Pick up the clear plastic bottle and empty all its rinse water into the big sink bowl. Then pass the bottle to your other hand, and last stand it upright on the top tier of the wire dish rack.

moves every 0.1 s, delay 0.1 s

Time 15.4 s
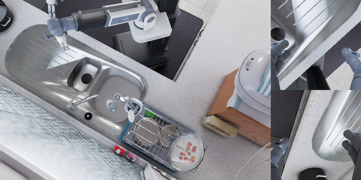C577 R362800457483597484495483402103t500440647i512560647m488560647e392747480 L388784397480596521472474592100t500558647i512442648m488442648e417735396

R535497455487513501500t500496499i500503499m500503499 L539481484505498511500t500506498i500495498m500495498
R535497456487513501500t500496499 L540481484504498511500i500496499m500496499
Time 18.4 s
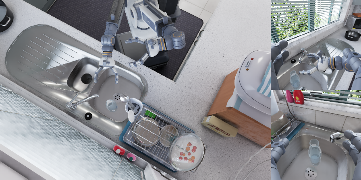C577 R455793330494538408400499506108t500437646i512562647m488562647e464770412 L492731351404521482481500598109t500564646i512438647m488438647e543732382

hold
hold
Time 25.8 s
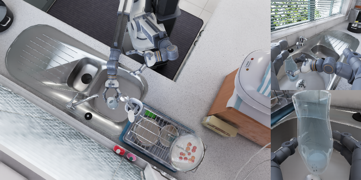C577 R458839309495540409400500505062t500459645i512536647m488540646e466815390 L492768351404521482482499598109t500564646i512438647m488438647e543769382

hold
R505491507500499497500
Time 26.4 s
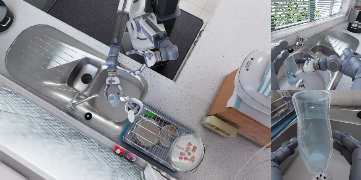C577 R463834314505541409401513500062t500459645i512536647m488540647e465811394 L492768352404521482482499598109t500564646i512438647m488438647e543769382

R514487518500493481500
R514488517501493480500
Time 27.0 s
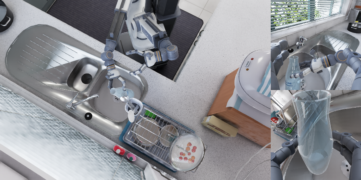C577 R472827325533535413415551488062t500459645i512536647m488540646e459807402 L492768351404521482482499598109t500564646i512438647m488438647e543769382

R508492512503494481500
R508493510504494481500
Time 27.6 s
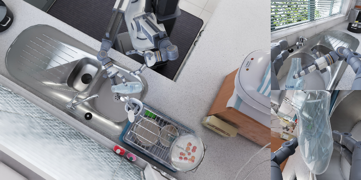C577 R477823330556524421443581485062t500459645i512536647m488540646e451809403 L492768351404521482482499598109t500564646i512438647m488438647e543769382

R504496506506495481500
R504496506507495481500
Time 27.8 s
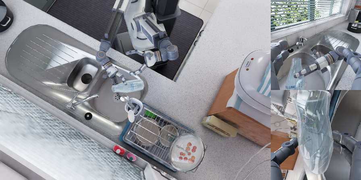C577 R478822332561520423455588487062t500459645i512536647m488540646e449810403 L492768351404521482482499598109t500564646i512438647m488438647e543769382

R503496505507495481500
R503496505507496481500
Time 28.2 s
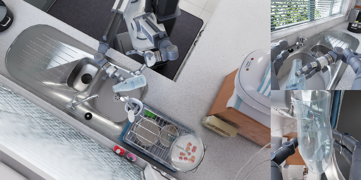C577 R480820333570510429480598494062t500459645i512536647m488540646e446814401 L492768351404521482482499598109t500564646i512438647m488438647e543769382

R501498502507499484500
R500498502507500485500
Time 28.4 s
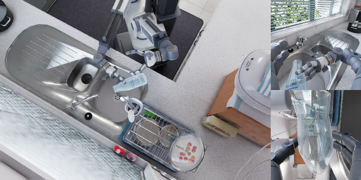C577 R480820334571506430491600500062t500459645i512536647m488540646e445815400 L492768351404521482482499598109t500564646i512438647m488438647e543769382

R500497502507500486500
R500497501507500486500
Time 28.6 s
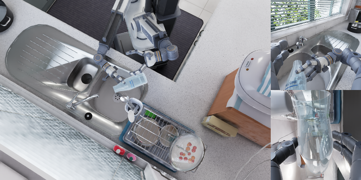C577 R480819334572503430501600505062t500459645i512536647m488540646e445817400 L492768351404521482482499598109t500564646i512438647m488438647e543769382

R500497501508501486500
R500498501508501487500
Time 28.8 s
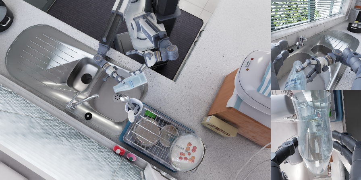C577 R480819334572499430511599510062t500459645i512536647m488540646e445818400 L492768351404521482482499598109t500564646i512438647m488438647e543769382

R500498502508501487500
R500498501509501487500
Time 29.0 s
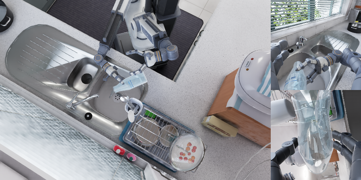C577 R480819334571497430520597516062t500459645i512536647m488540646e445819401 L492768351404521482482499598109t500564646i512438647m488438647e543769382

R500497501510501487500
R501497501511502487500
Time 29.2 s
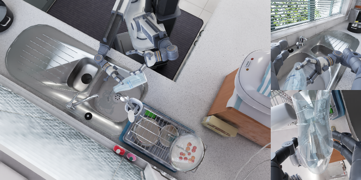C577 R480818334570495429529593522062t500459645i512536647m488540646e446820401 L492768351404521482482499598109t500564646i512438647m488438647e543769382

R501497502512503486500
R500497502512503485500
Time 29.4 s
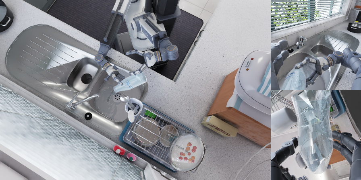C577 R480818334569495427538588529062t500459645i512536647m488540646e446820402 L492768351404521482482499598109t500564646i512438647m488438647e543769382

R500498502512503485500
R500499501510503488500
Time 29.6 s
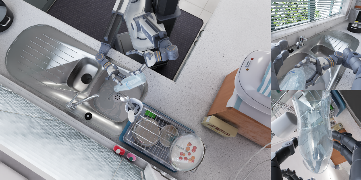C577 R480817334566494425547581535062t500459645i512536647m488540646e448820403 L492768352404521482482499598109t500564646i512438647m488438647e543769382

R501499501507502492500
R500499501504501496500
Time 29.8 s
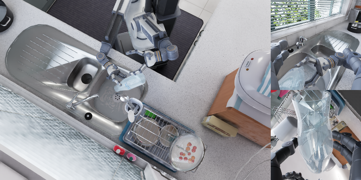C577 R480817334564494424554574540062t500459645i512536647m488540647e449820405 L492768351404521482482499598109t500564646i512438647m488438647e543769382

hold
hold
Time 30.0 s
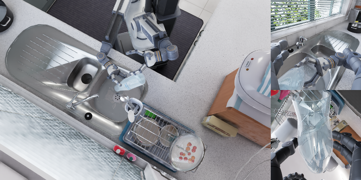C577 R480817334564494423556572541062t500459645i512536647m488540647e449820405 L492768351404521482482499598109t500564646i512438647m488438647e543769382

hold
hold
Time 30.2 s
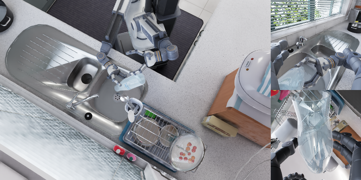C577 R480817334564494423556572541062t500459645i512536647m488540647e449820405 L492768351404521482482499598109t500564646i512438647m488438647e543769382

hold
R500499501
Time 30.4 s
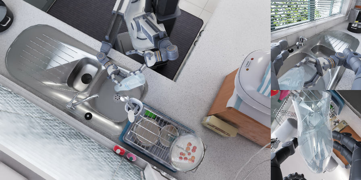C577 R480817334564494423556572541062t500459645i512536647m488540646e449820405 L492768351404521482482499598109t500564646i512438647m488438647e543769382

hold
hold
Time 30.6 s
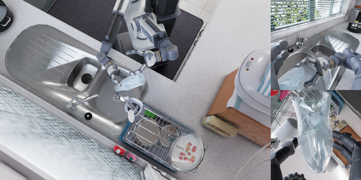C577 R480817334564494423556572541062t500459645i512536647m488540646e449820405 L492768351404521482482499598109t500564646i512438647m488438647e543769382

hold
hold
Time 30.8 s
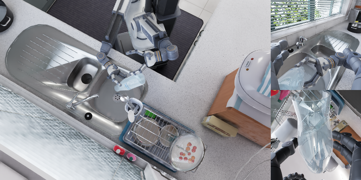C577 R480817334564494423556572541062t500459645i512536647m488540646e449820405 L492768351404521482482499598109t500564646i512438647m488438647e543769382

hold
hold
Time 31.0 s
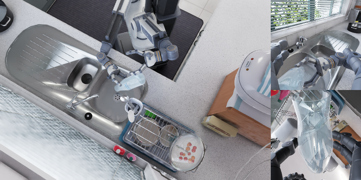C577 R480817334564494423556572541062t500459645i512536647m488540647e449820405 L492768351404521482482499598109t500564646i512438647m488438647e543769382

R499498502498499503500
R498496503495498507500
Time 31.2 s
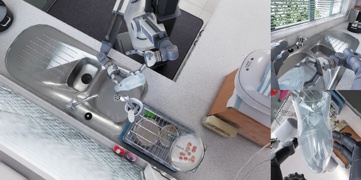C577 R480817334564494423556572541062t500459645i512536647m488540647e449820405 L492768351404521482482499598109t500564646i512438647m488438647e543769382

R497493504493496512500
R496491505492495515500
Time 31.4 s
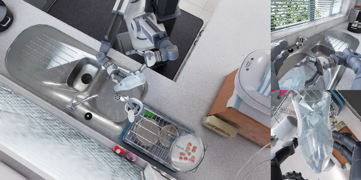C577 R480816335566495425550577539062t500459645i512536647m488540646e448819405 L492768351404521482482499598109t500564646i512438647m488438647e543769382

R496489505491495516500
R496489505491495516500
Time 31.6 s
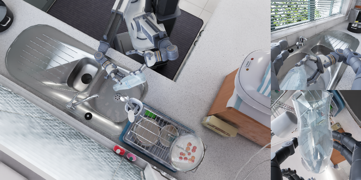C577 R479815335569499427540584536062t500459645i512536647m488540646e446816404 L492768351404521482482499598109t500564646i512438647m488438647e543769382

R496488505491495516500
R496487505491495516500
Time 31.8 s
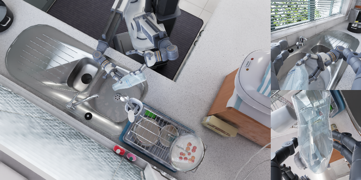C577 R479813336571502430528591532062t500459645i512536647m488540646e444813403 L492768351404521482482499598109t500564646i512438647m488438647e543769382

R497487506491495516500
R497487506490495516500
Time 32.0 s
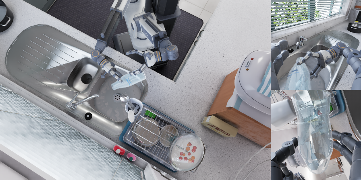C577 R478810337573506432516595527062t500459645i512536647m488540646e442808402 L492768351404521482482499598109t500564646i512438647m488438647e543769382

R497486505490495516500
R497486505490495516500
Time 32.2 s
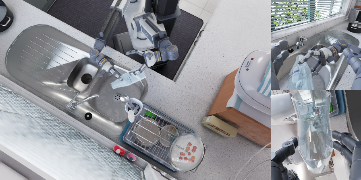C577 R477808338575510434504598520062t500459645i512536647m488540646e441804402 L492768351404521482482499598109t500564646i512438647m488438647e543769382

R497485505491495516500
R496485506491496515500
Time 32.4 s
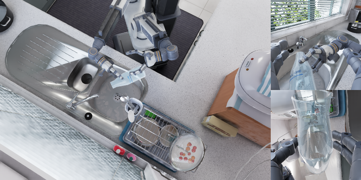C577 R477805339575515436492599513062t500459645i512536647m488540646e440800402 L492768351404521482482499598109t500564646i512438647m488438647e543769382

R497484506490496515500
R497484506490496516500
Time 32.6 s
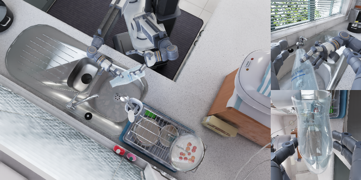C577 R476802340575519437481598506062t500459645i512536647m488540646e439795402 L492768351404521482482499598109t500564646i512438647m488438647e543769382

R497483505490496516500
R497482505490496516500
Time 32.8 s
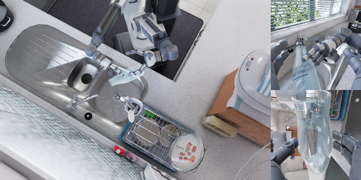C577 R475799341575523438469595499062t500459645i512536647m488540646e439790402 L492768351404521482482499598109t500564646i512438647m488438647e543769382

R497481505489496515500
R497481506489497515500
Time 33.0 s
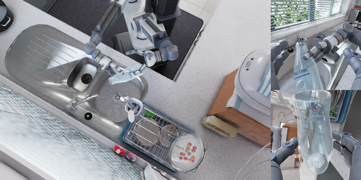C577 R475795342574527438459591491062t500459645i512536647m488540646e439785402 L492768351404521482482499598109t500564646i512438647m488438647e543769382

R497480506490497515500
R498479506490497516500
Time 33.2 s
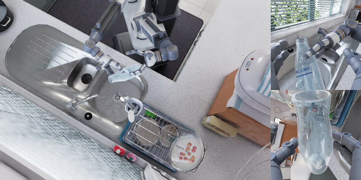C577 R474792343572530437450585483062t500459645i512536647m488540646e439781403 L492768351404521482482499598109t500564646i512438647m488438647e543769382

R498479506489497516500
R497479506489497516500
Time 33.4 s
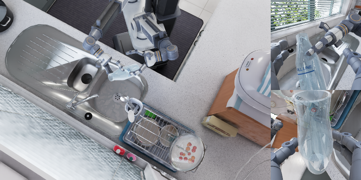C577 R474787344570534437441577476062t500459645i512536647m488540646e440775404 L492768351404521482482499598109t500564646i512438647m488438647e543769382

R497478506489497515500
R497477506489497515500
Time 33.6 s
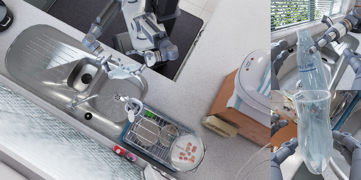C577 R473783345567537435433567469062t500459645i512536647m488540646e441770406 L492768352404521482482499598109t500564646i512438647m488438647e543769382

R498476506489497515500
R498475506489497516500
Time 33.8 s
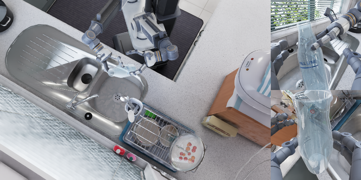C577 R472779346564539434427557462062t500459645i512536647m488540646e441765408 L492768351404521482482499598109t500564646i512438647m488438647e543769382

R498473506489498515500
R497473506489498515500
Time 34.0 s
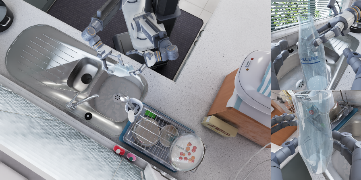C577 R472774346561541432422545457062t500459645i512536647m488540646e443760409 L492768351404521482482499598109t500564646i512438647m488438647e543769382

R497473506488498515500
R497472506488498515500
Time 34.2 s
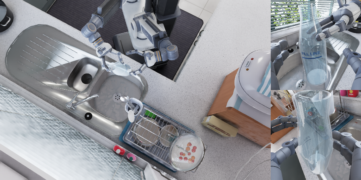C577 R471768347558542430418533452062t500459645i512536647m488540646e444755411 L492768352404521482482499598109t500564646i512438647m488438647e543769382

R497471507488498515500
R497471506489498515500
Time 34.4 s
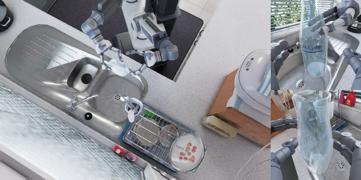C577 R470762348554541427416520449062t500459645i512536647m488540646e445750413 L492768351404521482482499598109t500564646i512438647m488438647e543769382

R498476505491499512500
R499483504493499508500
